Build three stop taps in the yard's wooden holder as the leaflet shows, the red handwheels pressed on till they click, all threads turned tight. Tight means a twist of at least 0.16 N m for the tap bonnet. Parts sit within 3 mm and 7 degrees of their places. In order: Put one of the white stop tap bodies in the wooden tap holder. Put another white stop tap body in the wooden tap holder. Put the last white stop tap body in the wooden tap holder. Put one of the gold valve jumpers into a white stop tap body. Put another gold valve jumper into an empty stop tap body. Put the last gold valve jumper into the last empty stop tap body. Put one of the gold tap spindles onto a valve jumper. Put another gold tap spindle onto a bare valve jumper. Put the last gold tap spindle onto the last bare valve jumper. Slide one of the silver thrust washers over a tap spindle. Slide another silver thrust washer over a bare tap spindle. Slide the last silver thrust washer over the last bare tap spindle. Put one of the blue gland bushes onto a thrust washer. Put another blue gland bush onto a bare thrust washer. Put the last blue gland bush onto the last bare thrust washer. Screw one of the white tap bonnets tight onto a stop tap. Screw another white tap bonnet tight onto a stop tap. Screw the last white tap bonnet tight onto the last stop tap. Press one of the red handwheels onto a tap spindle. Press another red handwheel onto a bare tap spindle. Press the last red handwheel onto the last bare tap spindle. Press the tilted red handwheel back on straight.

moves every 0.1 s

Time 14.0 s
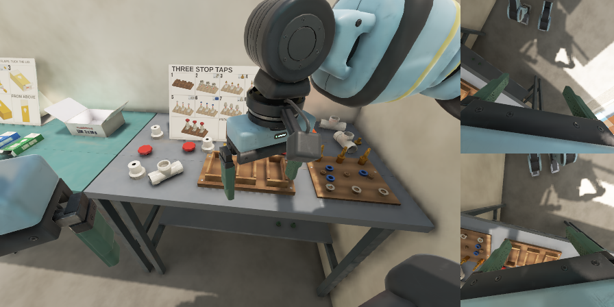C538 R514560304500600500407500463110e589518312 L454554265500600499407500462110e384513235

hold
B503501498
B511504494
B523509489
B534513484
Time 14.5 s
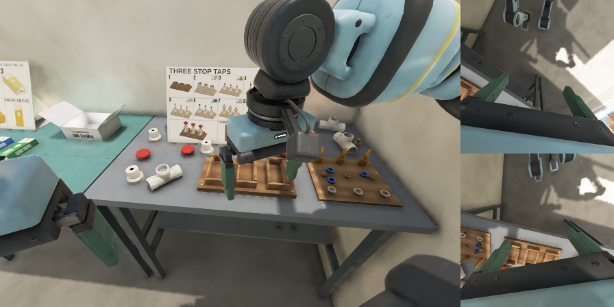C538 R514560304500600500407500463110e589518312 L454554265500600500407500462110e385513233

B543516479
B551518475
B557520473
B560521471
B562522470
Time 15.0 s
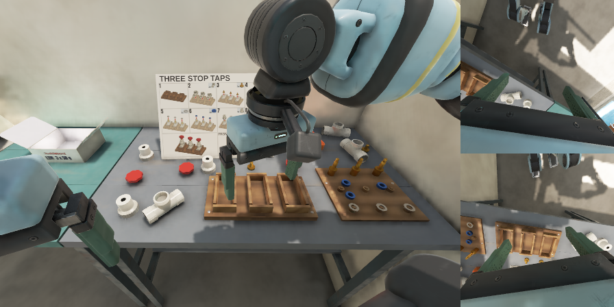C538 R514560304500600500407500463110e590518311 L454554265500600499407500462110e386513230

B560521470
B557520472
B551518475
B544516479
B536513483
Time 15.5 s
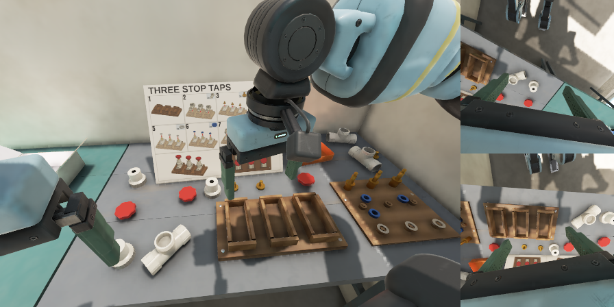C538 R514560304500600499407500463110e590518311 L454554265500600499407500462110e386513232

B525509487
B513505493
hold
hold
hold
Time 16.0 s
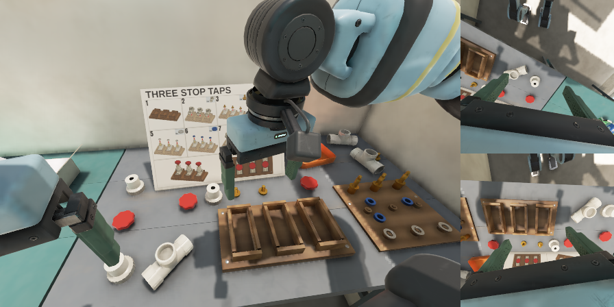C538 R514560304500600500407500463110e588518313 L454554265500600499407500462110e384513235

hold
hold
hold
hold
R510503511502501501460
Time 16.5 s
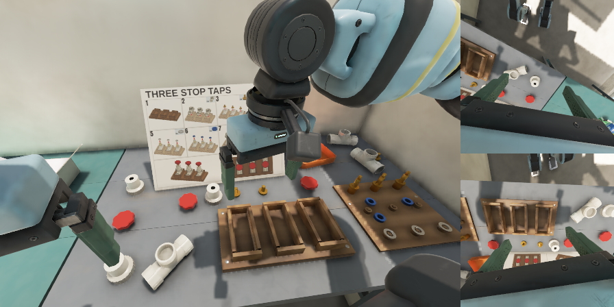C538 R514561304500600500407500463109e589518312 L454554265500600499407500462110e384513235

R521507523503503501460
R531510532504505501460
R535511536505505502469
R537511538506505502500
R537511539506505502500e533513483
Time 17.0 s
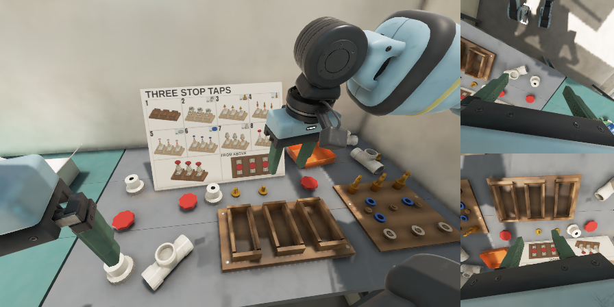C538 R531566322497600509404499471056e605526307 L454554265500600499407500462110e384513235

R537511540506505501500
R536510539506505501500
R537511539506506501500
R537511539506506501500
R537511538506505501500
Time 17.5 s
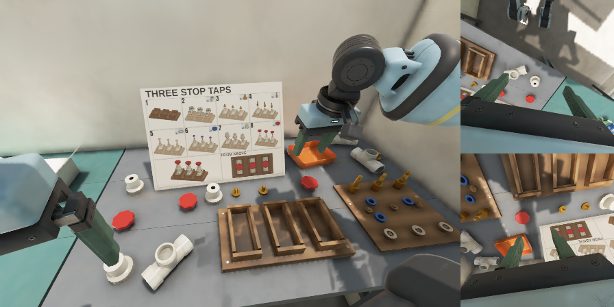C538 R552572343496598519402500481056e619533299 L454553265500600499407500462110e384513234

R537511539506505501500e516507486
R537511539506505501500
R536510539506505501500
R537511539506506500500
R537511540507506500500
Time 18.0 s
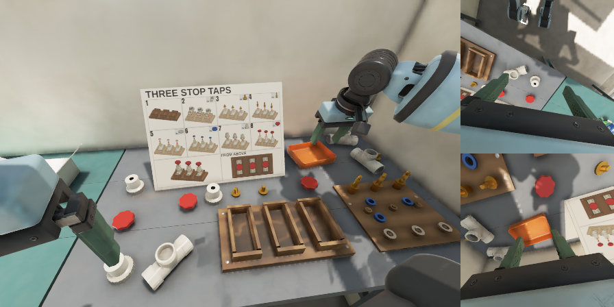C538 R572578364497595530400500491056e625538293 L454554265500600499407500462110e384513235

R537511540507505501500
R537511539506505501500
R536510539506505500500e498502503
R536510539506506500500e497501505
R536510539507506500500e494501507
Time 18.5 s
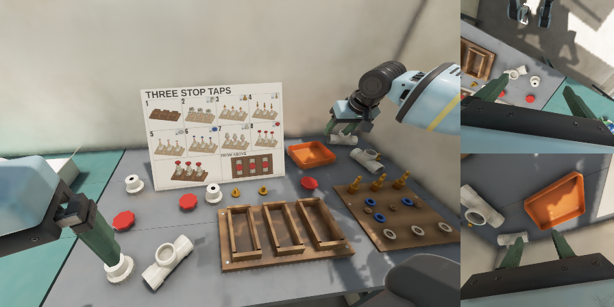C538 R593585385500592540400500501056e625540294 L454554265500600499407500462110e384513235

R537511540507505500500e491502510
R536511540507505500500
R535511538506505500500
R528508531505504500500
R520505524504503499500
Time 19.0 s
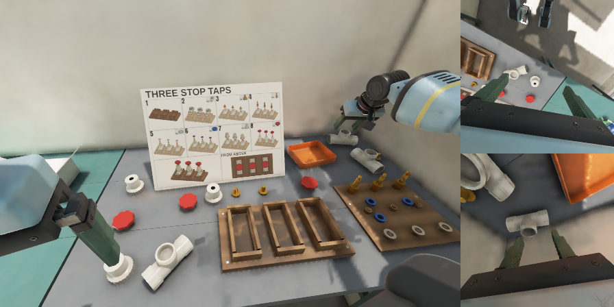C538 R611590404504588548400500509056e618542300 L454554265500600499407500462110e384513234

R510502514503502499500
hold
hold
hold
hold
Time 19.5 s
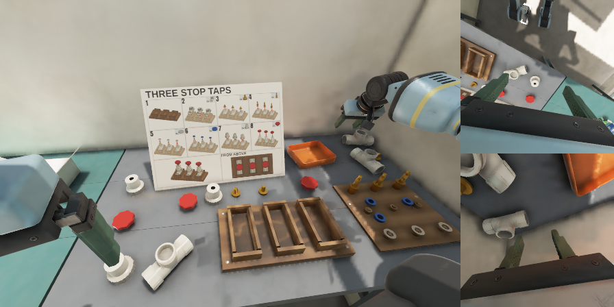C538 R613590406506587550401501510056e616542302 L454554265500600499407500462110e384513235

hold
hold
R512496500500505501500
R525493499500511501500
R536490499500515500500
R540492499500516500500
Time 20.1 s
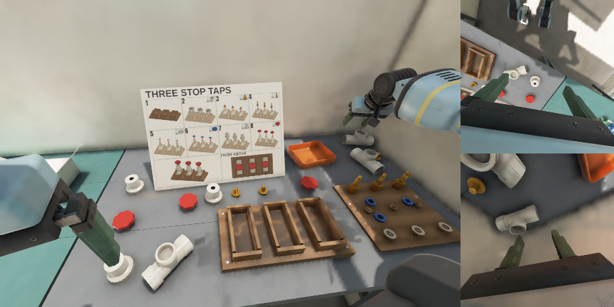C538 R622588406512587549403500524056e616542302 L454554265500600499407500462110e384513235

R530501499500513500500
R517511499500508500500
R506510500
hold
hold
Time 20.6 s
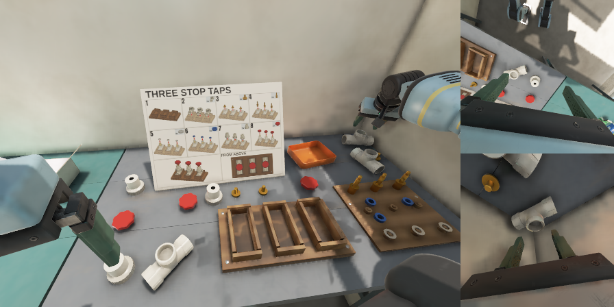C538 R631590405518587547407500536056e615543303 L454554265500600499407500462110e384513235

R499508499e501498500
R499516499e501501500
R500518500
R500518500
R500513500
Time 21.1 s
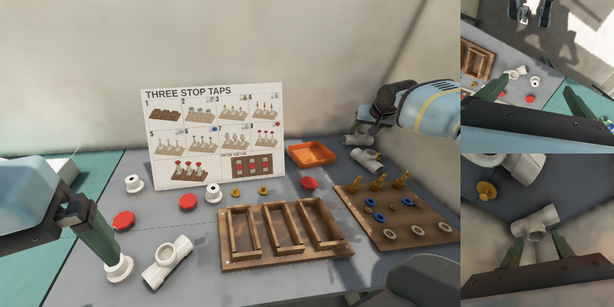C538 R631597405518587547407500536056e615544303 L454554265500600499407500462110e384513235

R500508500
hold
hold
R500500500500500500460
R500500500500500500460
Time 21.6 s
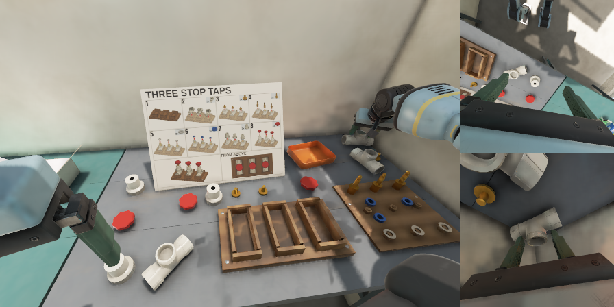C538 R631599405518587547407500536047e614545303 L454554265500600499407500462110e384513235

R500500500500500500460
R500500500500500500490
R500500500500500500490
R500500500500500500490
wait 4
R498486499500499500500
R495471496500498500500
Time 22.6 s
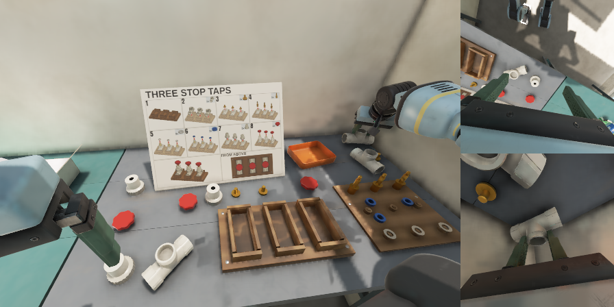C538 R630595405517587547406500535039e615544303 L454554265500600499407500462110e384513234

R487464490500495500500
R478467482500491500500
R467477475500486500500
R459489469500483500500
R455496466500482500500
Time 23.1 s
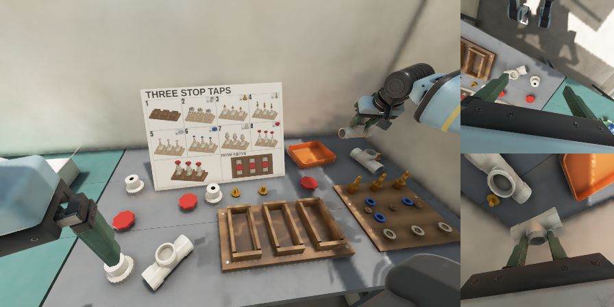C538 R614583393507586550401500513039e626541292 L454554265500600499407500462110e384513235

R455499465499481500500
R454500465499481500500
R454500465499481501500
R454500464500481501500
R454500464500481500500
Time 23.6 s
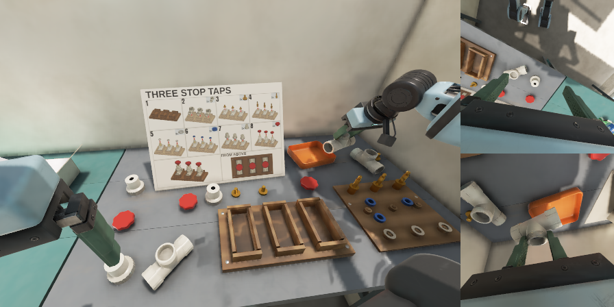C538 R590582374490586550402501479039e634543282 L454554265500600499407500462110e384513235

R454500464499481500500
R454500464499481500500
R454500464499481501500
R453500463499481501500
R454500463500481500500
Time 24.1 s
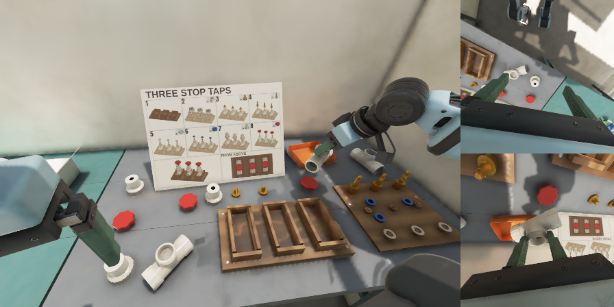C538 R565582355474587543415500447039e635543280 L454554265500600499407500462110e384513235

R454499464500481500500
R454499464499481500500e494495509 Le500501500
R455500463499481500500e492493512
R455498463500481501500
R455500462499481501500
